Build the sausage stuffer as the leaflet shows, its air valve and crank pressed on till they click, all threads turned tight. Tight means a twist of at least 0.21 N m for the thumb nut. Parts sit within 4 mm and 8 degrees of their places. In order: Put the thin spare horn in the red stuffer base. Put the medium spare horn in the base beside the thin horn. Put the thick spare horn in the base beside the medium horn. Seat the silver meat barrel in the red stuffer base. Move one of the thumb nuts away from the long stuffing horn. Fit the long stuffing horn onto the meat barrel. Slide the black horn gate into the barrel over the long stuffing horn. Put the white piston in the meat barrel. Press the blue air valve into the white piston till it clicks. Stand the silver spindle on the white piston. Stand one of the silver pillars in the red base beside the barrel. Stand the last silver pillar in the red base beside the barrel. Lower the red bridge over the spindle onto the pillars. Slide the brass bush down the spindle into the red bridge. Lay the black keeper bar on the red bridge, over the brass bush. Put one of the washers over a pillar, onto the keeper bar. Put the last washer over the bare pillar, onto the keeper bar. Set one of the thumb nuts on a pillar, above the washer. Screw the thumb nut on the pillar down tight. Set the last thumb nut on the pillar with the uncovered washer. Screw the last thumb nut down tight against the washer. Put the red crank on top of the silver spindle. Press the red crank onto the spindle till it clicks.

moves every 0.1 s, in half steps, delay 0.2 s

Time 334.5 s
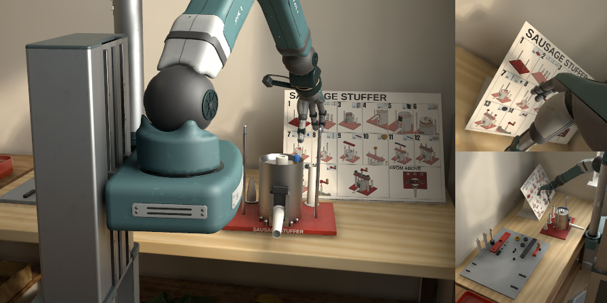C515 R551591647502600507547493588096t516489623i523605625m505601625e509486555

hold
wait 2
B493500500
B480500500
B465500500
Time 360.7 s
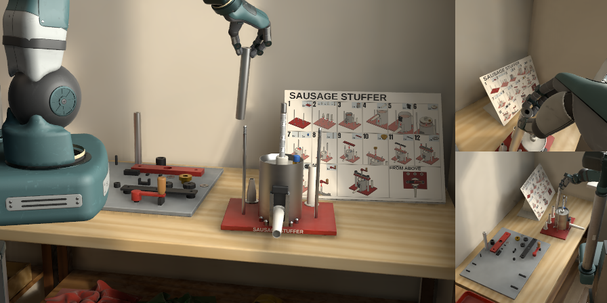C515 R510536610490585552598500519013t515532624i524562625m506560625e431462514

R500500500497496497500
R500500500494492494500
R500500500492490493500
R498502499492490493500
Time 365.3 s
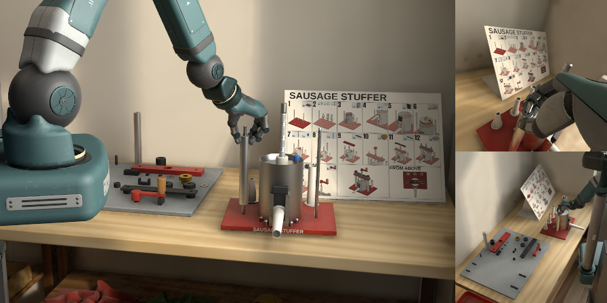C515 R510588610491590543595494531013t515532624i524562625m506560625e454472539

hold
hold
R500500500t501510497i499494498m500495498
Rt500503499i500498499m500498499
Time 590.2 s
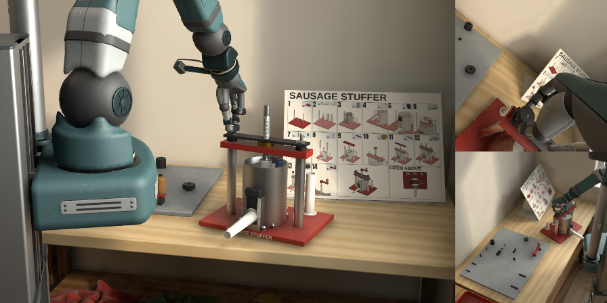C515 R503580611503600499545500589013t512526624i518565625m507544567e460466529

R504500495522544524500t510532488m500501498
R504502495524544524500
R502502494523538520500
R502502494521530515500
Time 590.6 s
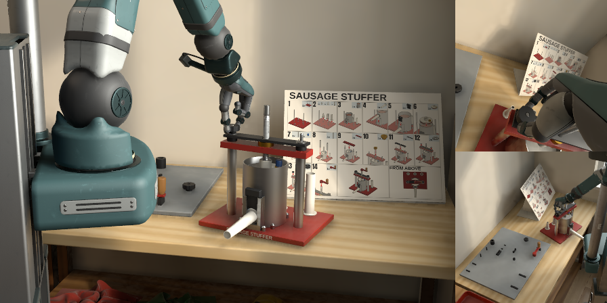C515 R503580611488599511568500573013t513526624i518565625m507544565e461465528

R501500496514520509500
R500500500507510504500
hold
hold
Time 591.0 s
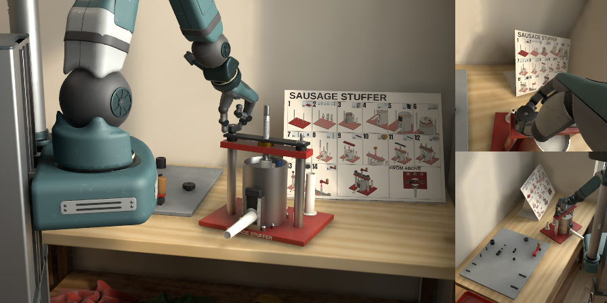C515 R503580610480593531585500553014t516526624i518565625m507545563e461465527

Rt506525492i502477492
Rt502509498i500492498
Rt500499500i500501500
Rt500497500i500503500
Rt500495500i500505500
Rt500493500i499508500m500499505
Rt500495500i498505500m500498507
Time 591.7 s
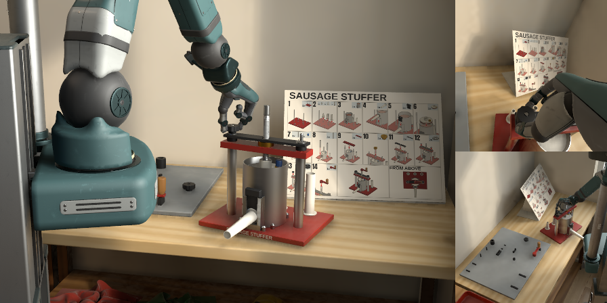C515 R503580610480593532585500552016t515524625i518567626m507545563e461465527

Rt500498500m500498508
R500500500498498499500t500501500i498500500m500500506
R499498502492488493500
R499498504483474486500m499501503
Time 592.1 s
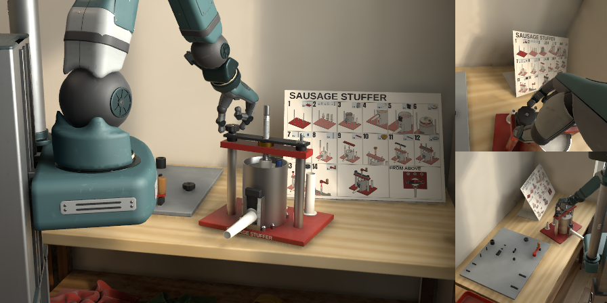C515 R503580611480593532585500552025t515518625i517574626m507543569e461465527

R496496507474458477500t500501500
R496498507469446472500
R494498506471440466500
R494500506475438465500
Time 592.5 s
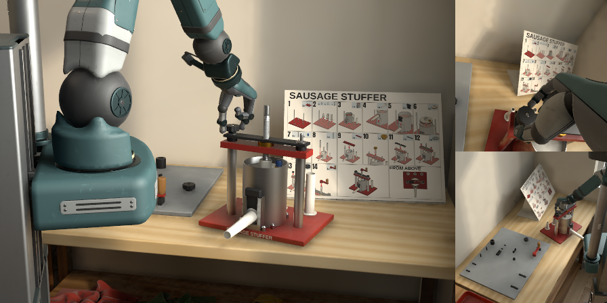C515 R503580611483596522578499562024t515519625i515574626m506543574e461465528

R491500503480438462500
R491500503483438459500
R489500501488440457500
R490502499493442456500t500505500i500494500
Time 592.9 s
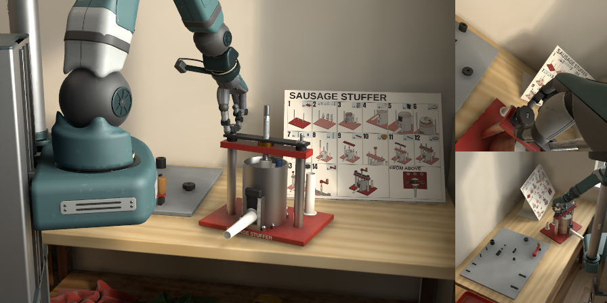C515 R503580611507600498541500591024t515520625i515574626m506543574e460466529

R490502497495452461500
R494502498499464470500t500505500i500494500
R496500499499482483500t500505500i500494500
Rt499500500i500494500
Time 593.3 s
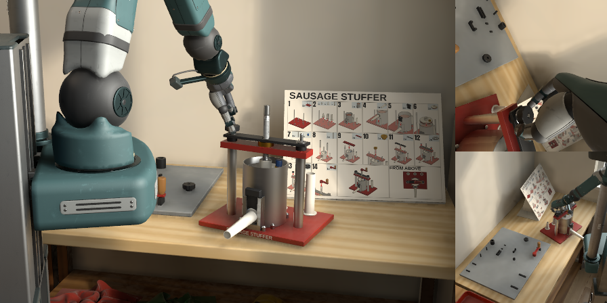C515 R502580611537593500502500600019t515523625i515570626m506543574e459465528

Rt500505499i501493499
Rt501518495i502482494m500500497
R502500501500508508500t502530489i504472488
R504498501501518517500t503533487i505470486m500500497
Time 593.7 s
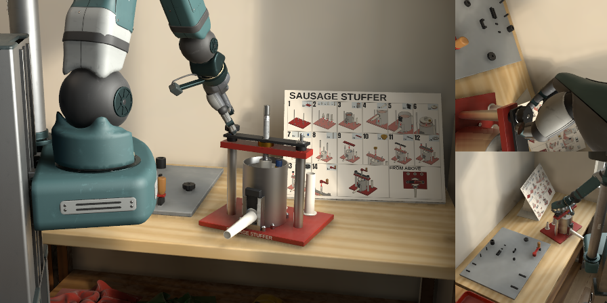C515 R502580611543590503493500600015t515524625i515566626m506543574e458465528

R506498502502530526500t504533487i506469486m500500497
R506496502503536530500m500500497
R506496500505542533500t504533488m500500497
R506498500506544533500m500500497
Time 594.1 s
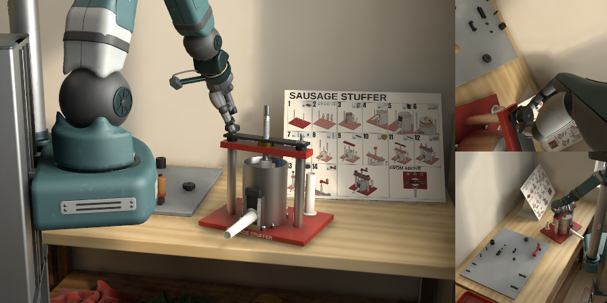C515 R502580611531595498508499600013t515526624i515565625m506544570e459465529

R507498498509544532500
R507498498510544528500t505533487m500500497
R508498496513544527500
R506500495515546526500m500500497
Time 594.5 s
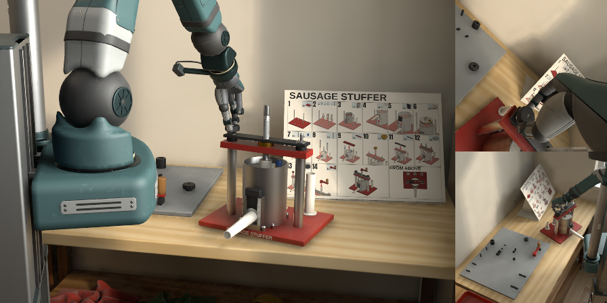C515 R502580611508600497538500592013t514526624i515565625m506544567e460466529

R506500495517544526500
R504500495520544525500
R504500493522544524500t506533488m500501499
R504502493525542522500
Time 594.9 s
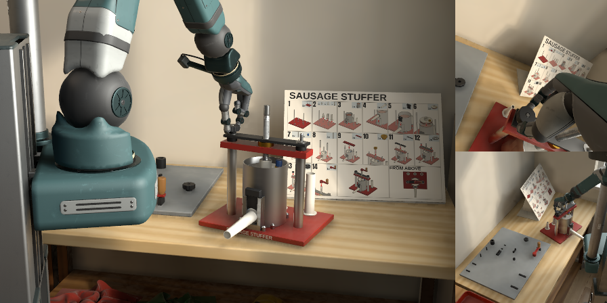C515 R503580611490599508565500576013t513526624i515565625m506544564e461466529

R502502492522534517500
R502500494519526512500
R501500496510514507500
R501500498t507533487i505470487
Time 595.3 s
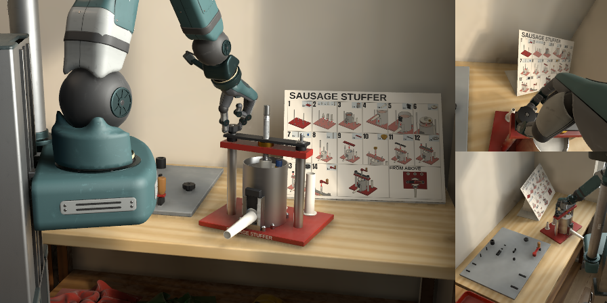C515 R503580611481594528583500556014t513526624i515565625m506545563e461465527

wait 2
Rt503518495i502484495
Rt499500500i499500500
Rt500498500i500502500
Rt500496500i500504500
Rt501493500i501507500m500499503
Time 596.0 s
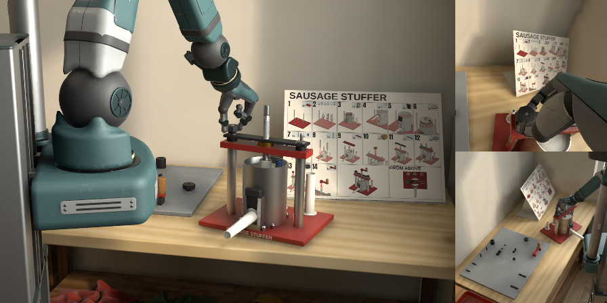C515 R503580610480593531585500553015t514525624i515566625m506545563e460465527

Ri500508500m500500506
Rt501497500i500504500m500500506
Rt501500500m500500506
R500500500497494497500m500499505
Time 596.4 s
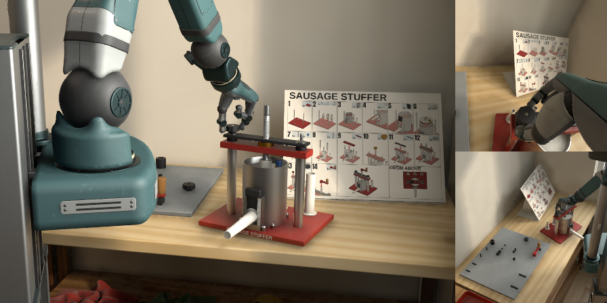C515 R503580610480593531585500553024t514519624i516573626m506544566e460465527

R499498504488482490500m500499504
R498498506478466483500t500501500m500500503
R498496508470452474500
R494498506470442468500
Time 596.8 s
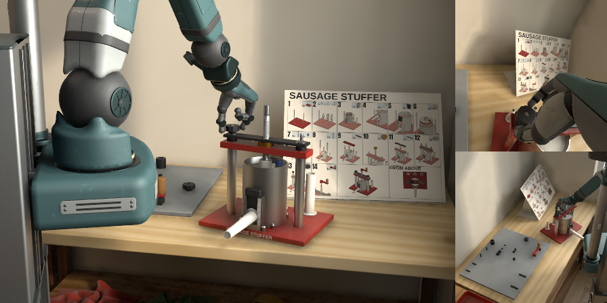C515 R503580610481594527582500557025t515519624i516574626m506543573e460465527

R492498506473438465500
R492500506478438464500
R492500504480438462500
R491500503486438458500
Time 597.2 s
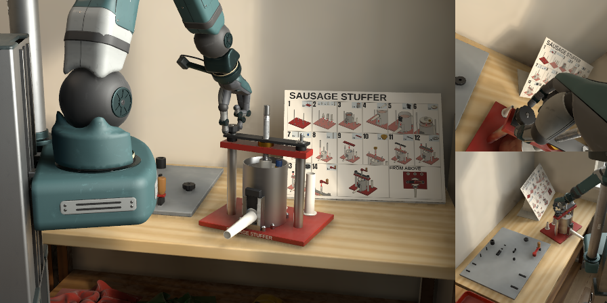C515 R503580611497600503555499583024t515520624i516574626m506544574e460465529

R489500501491440455500
R490502499494448458500t500505500i499495500
R492502498497458463500
R494502498499472475500t500505500i499495500
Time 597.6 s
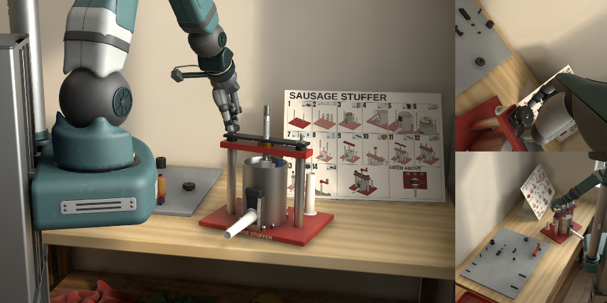C515 R502579611526596497515499599024t515520624i516574626m506544574e459465529

Rt500504500i500494500
Rt500499500i500494500
Rt500499500i500493500
R502500501501504504500t501507498i501493498
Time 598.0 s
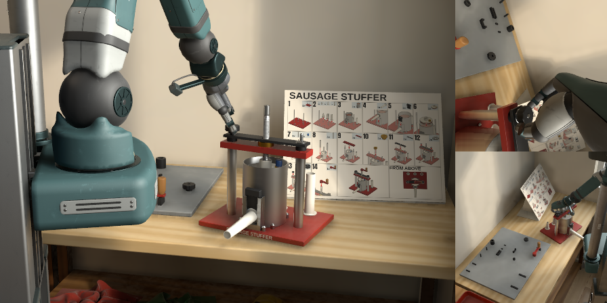C515 R502580611544590503493500600017t515524625i515569626m506544574e458465528

R502500501500512513500t502521495i503482494m500500497
R504498499500524521500t503532489i505473488
R506498500501534530500t504534488i505471487m500500497
R508498500503540532500i506470487m500500497
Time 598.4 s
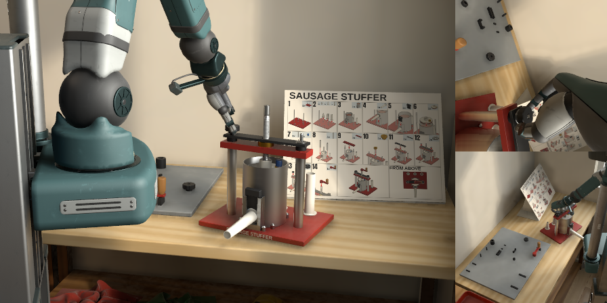C515 R502580611542591502495500600016t515524624i515566626m506544574e458465528

R508498500505542533500i505470487m500500497
R507498498507544531500t506533487m500500497
R507498498510546530500t506534487m500500497
R508498496512546529500
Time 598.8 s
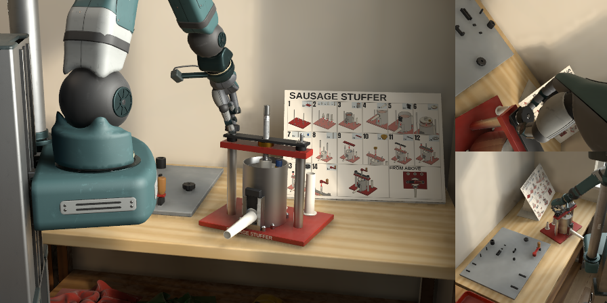C515 R502580611520598496523500597014t513525624i515565625m506544570e460466529

R508498496515546528500t508533487m500500497
R506500494517544526500
R506500494520544525500m500500497
R504500493522544524500
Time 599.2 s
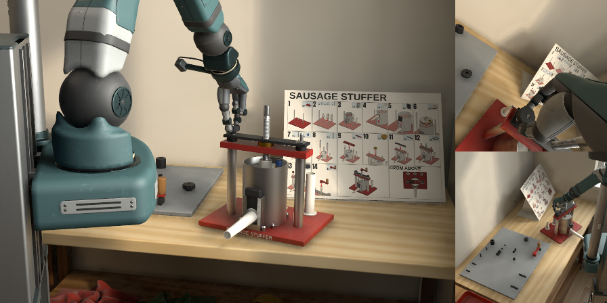C515 R503580611498600501552500585013t511526624i516565625m506544566e460466529

R504502493524544524500t510532488m500501498
R504502493523538520500
R504502493520530517500
R502502494514520510500t512532488
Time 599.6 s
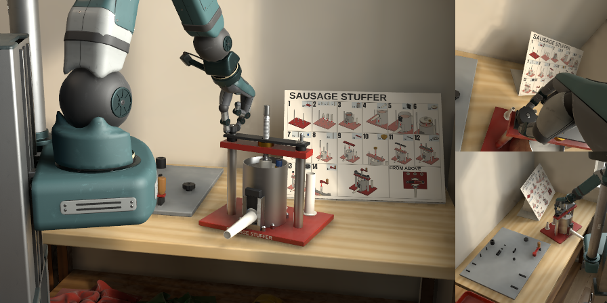C515 R503580611484597519576500565013t510526624i516565625m506544563e460465528

hold
hold
hold
Rt506517496i501484495
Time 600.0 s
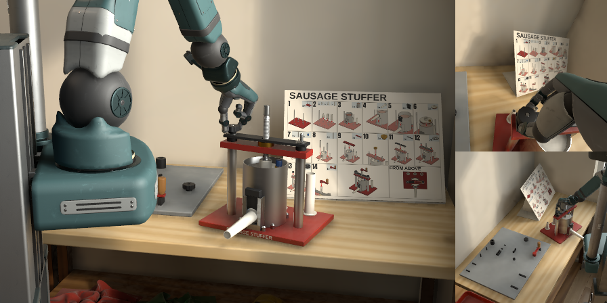C515 R503580611480593532585500553014t511526624i516566625m506545563e460465527

Rt499500500i500499500
Rt500498500i500502500
Rt500496500i501504500
Rt502492500i500507500m500499503
R503500499t503493500i499507499m500499507
Rt503497500i499504499m500498507
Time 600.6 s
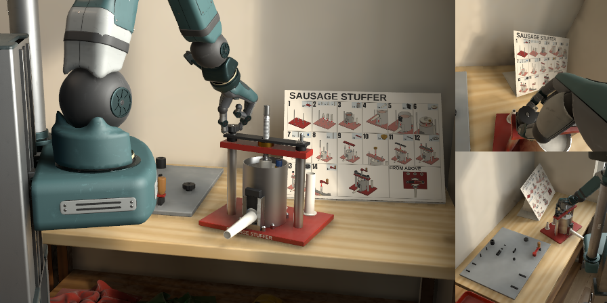C515 R503580611480593532585500553018t511524624i516569626m506545563e460465527

Ri499500500m500499507
R500498500497494497500m500500505
R499498504488482490500t501501500
R498498506478466483500
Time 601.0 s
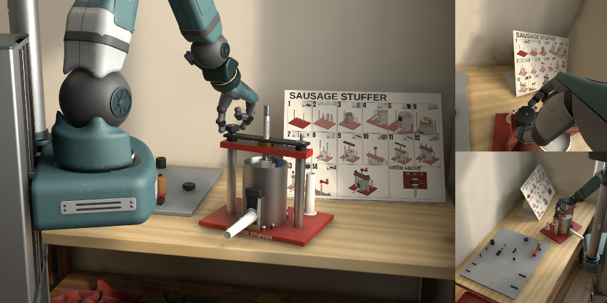C515 R503580610480593531585500553025t514518624i515575625m506543570e460465527

R498498508470452474500m500500501
R495498509470444470500
R492498506473438466500
R492498506478438464500
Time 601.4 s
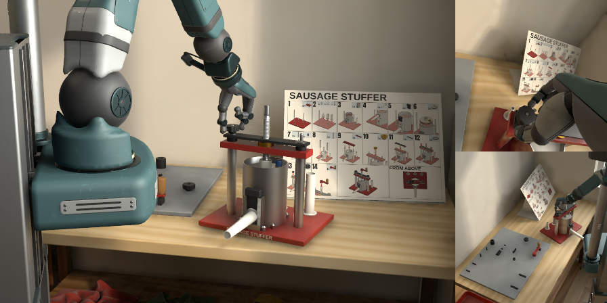C515 R503580611486598515572500569024t515519624i515574626m506543573e461465528

R491500503483438461500
R491500503486438458500
R490502499491440455500
R490502499494448458500t500504501i500494500
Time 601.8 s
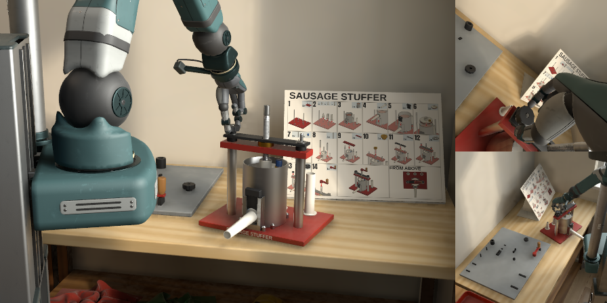C515 R503579611510599497536500593024t515519624i515574626m506543574e460466529

R492502498497458463500
R494502498499472475500t500504500i500494500
Rt500506500i500494500
R498500499t500506500i500494500
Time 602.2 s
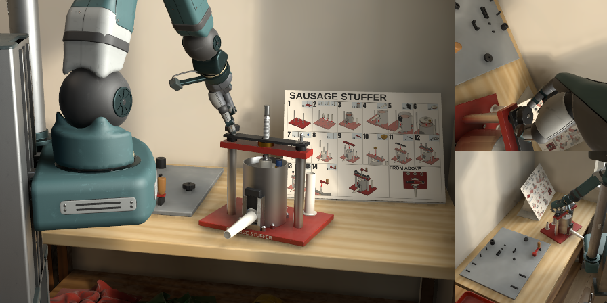C515 R502580611539592501499500600020t515522625i515570626m506543574e459465528

Rt501507499i501493498
R502500501501504504500t502518495i503481494m500500498
R502500501500512513500t503530489i505471488m500500497
R504498501499524523500t504532487i506469486m500500497
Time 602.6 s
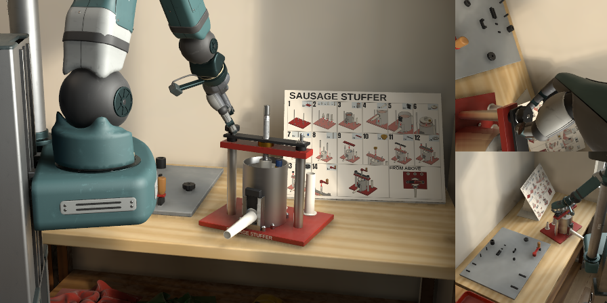C515 R502580611544590503493500600016t515524625i515567626m506543574e458465528

R504496501501534530500t504534487i505468486m500500497
R506496502503540532500t506533487m500500497
R506496500505544533500m500500497
R507496498507544531500t510534487m500500497
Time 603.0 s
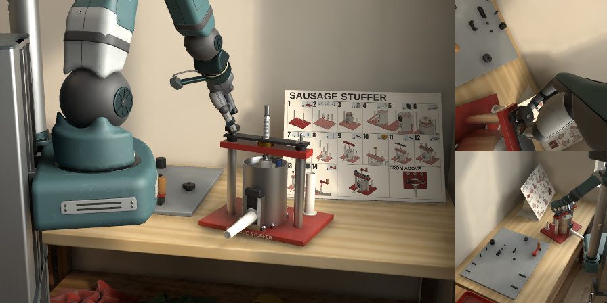C515 R502580611534594499505500600013t513526624i515565625m506543571e459465529

R507498498510546530500
R508498496512546529500t511534487m500500497
R508498494515546528500
R508500494517546526500t515533488i503470487m500500497
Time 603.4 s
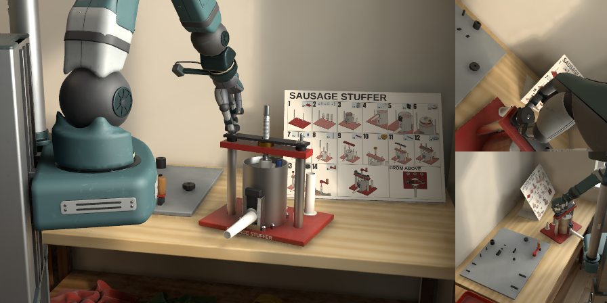C515 R502580611511599496534500594013t509526624i517564625m507543567e460466529

R509500492519546527500
R507500492520544525500t517533488m500501498
R507502490522544524500
R505502489523540520500t518533487m500501499
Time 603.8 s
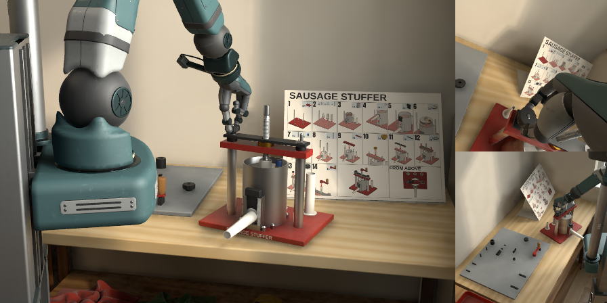C515 R502580611490599509565499576012t507527623i517564625m507543564e460465529

R505502489521532515500
R505502491514522510500t519533487
hold
R503502497502504501500
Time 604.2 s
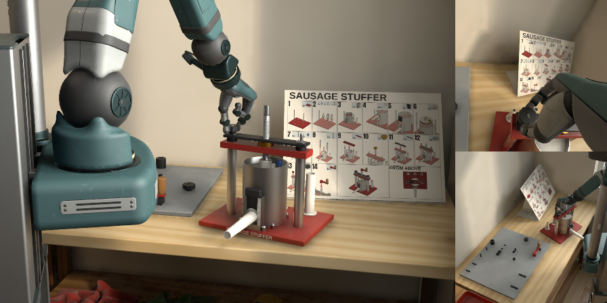C515 R503580611481594528583500556012t508527623i516565626m507545563e460465527

hold
R503500497
Rt509517496i501483495
Rt499500500i500499500
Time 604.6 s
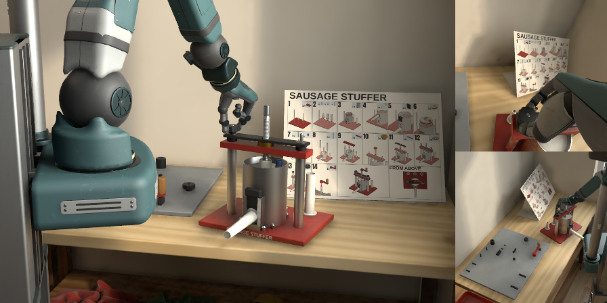C515 R503580611480593532585500553013t510527624i516566626m507545563e460465527

Rt500498500i500502500
Rt501496500i501504500
Rt503492500i500508499m500499503
Rt505493500m500499506
Rt504496500i499504499
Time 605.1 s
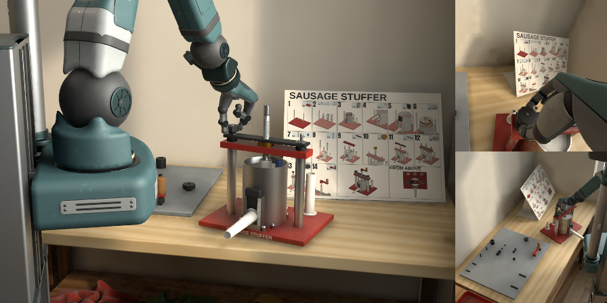C515 R503580611480593532585500553018t510524624i516569626m507545563e460465527

Rt503500500m500500506
R502500501495494496500i499499500m500500506
R501500503486482491500
R501500504478468483500m500500503
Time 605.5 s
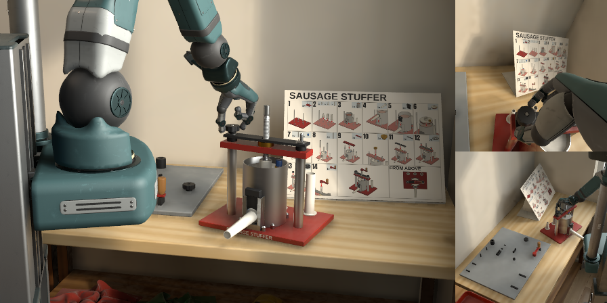C515 R503580610480593532585500553025t514518624i516575625m507543569e460465527

R500498506472454475500
R496498507472444470500
R493498508473440466500
R494498506478438464500
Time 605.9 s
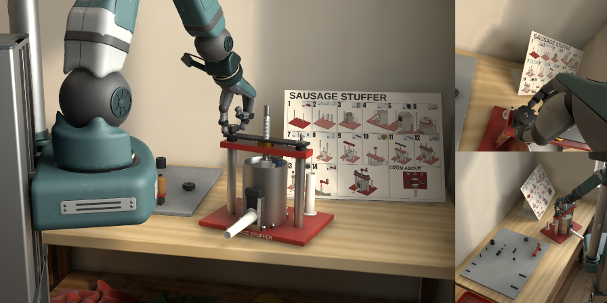C515 R504580611488599512569500572024t514519624i515574625m507543574e461465528

R492498504480438462500
R491500503485440460500
R489500503490440457500
R489502501494448458500t501504500i500495500
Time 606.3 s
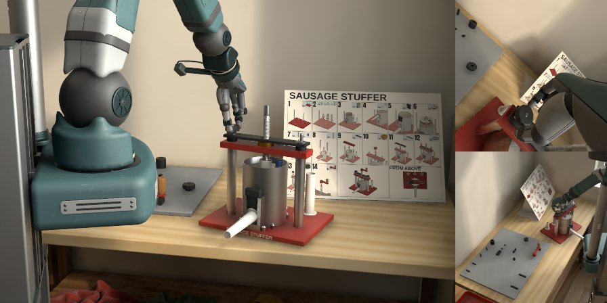C515 R503579611513599496532500595024t514519624i515574625m507543574e460466529

R492502500496458465500
R494500498499474477500i500495500
R496500499499488489500t500503500i500495500
Rt500498500i500495500
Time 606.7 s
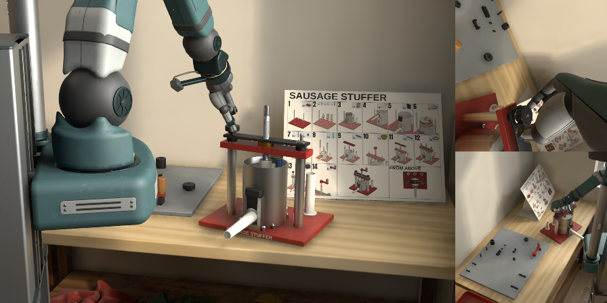C515 R503580611540592501498500600019t515522624i515570625m507543574e459465529

R500500500500500500500i500495500
R502500501501506504500t500501500i500499500
R504498499500514513500t501511498i502491497m500500499
R506498500501526523500t502520496i503482494m500500497
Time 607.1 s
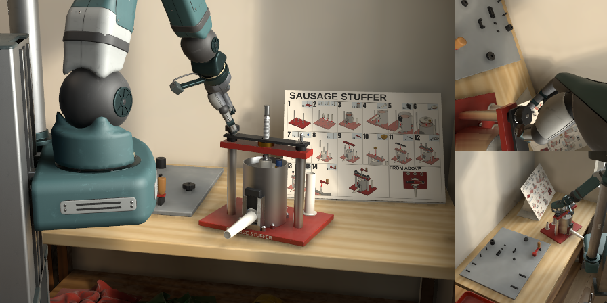C515 R502580611542591502495500600018t515521624i515566626m507543574e459465528

R506498500503538532500t502521495i503480493
R506498500506544535500t502521494i502480493m500500497
R507498498508548534500t504524493i503477492m500500497
R509500497511548533500t506527491i504475490m500500497
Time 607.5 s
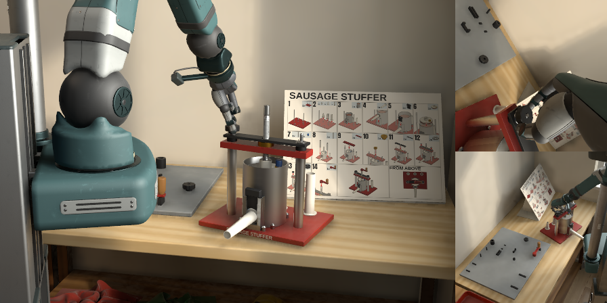C515 R503580611525597496516500599014t513524624i516564625m507543571e459465529

R510500495513550533500t509530490i505472488m500500497
R509500492515550532500t511531489m500500497
R507502492516550528500m500500497
R507502490521550527500t515530490m500500497
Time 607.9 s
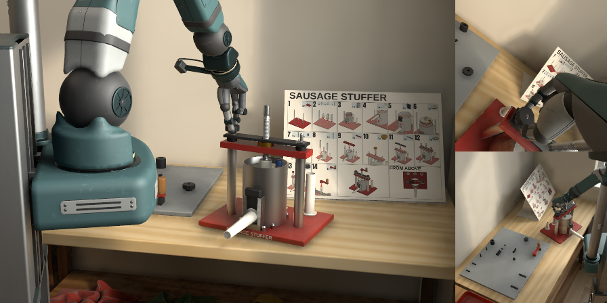C515 R503580611504600499545499589013t508525623i518563625m507544568e460466529

R509502486523550526500t518529490m500500497
R506504487524544524500
R500504492520534517500t519527490m500501499
R500504494515522511500
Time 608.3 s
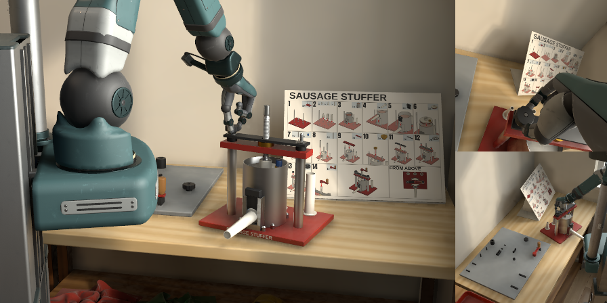C515 R504580611485597518575500566010t506528622i517563625m507544564e461465528

hold
R498502499501504503500t512524492i504472487m500501499
R496502507500500500500
hold
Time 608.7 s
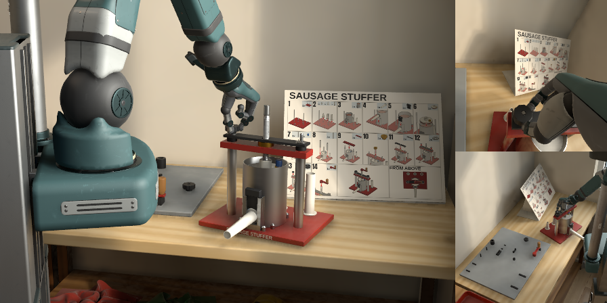C515 R504580609481594529583500555008t508531621i516563625m507544563e461465527

Rt506512497i502485495
R494502505t502500500i500501500m500499501
R495502503t502498500i500503500
Rt502496500i500504500
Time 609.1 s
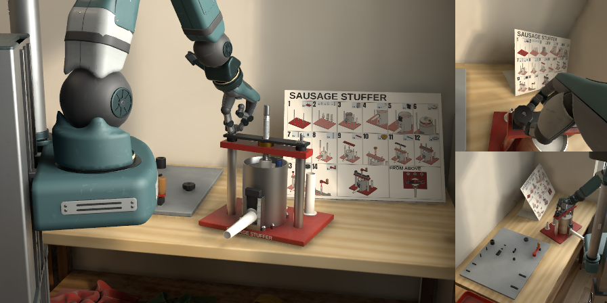C515 R504580610481594529584500555008t505531621i516564625m507545562e461465527

Rt505491501i500506500m500500503
Rt508490503i500507501m500500506
Rt511490503m500499507
R502498501500500500500t506496502i500502500m500499507
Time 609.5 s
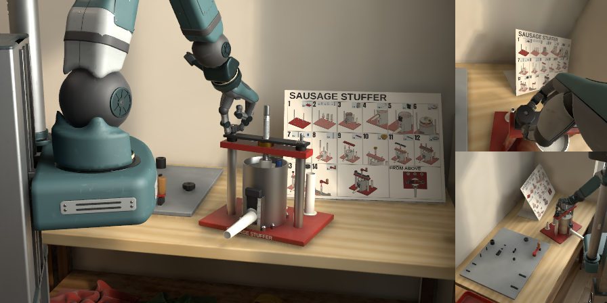C515 R503580610481594528583500555017t508525622i516570625m507544565e461465527

R499498504497494497500t502500501m500500505
R493500508488480490500
R488500513480464483500m499500502
R488500511474452475500t500501500
